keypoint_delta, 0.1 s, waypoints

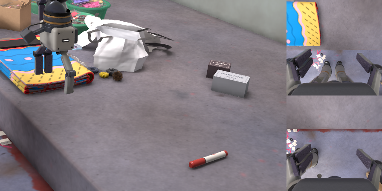R -166 458 1047, 0 100 0, 59 0 -81, 120. L -223 414 1372, 0 100 0, 59 0 -80, 120. Camera 682, 4 41 91, 99 -10 0

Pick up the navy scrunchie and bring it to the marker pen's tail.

R500520500 L500520500
